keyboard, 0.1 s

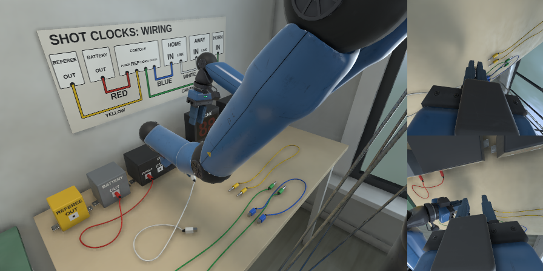R -40 396 824, -21 98 -7, 69 20 69, 31. L -64 544 687, 53 84 13, 81 -54 22, 7. Base. Camera 640, -1 49 87, 100 3 0

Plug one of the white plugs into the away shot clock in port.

R> d10 f21 s12 k3 e1 j6 z3 L> d2 f5 w12 i1 q6 l2 x7
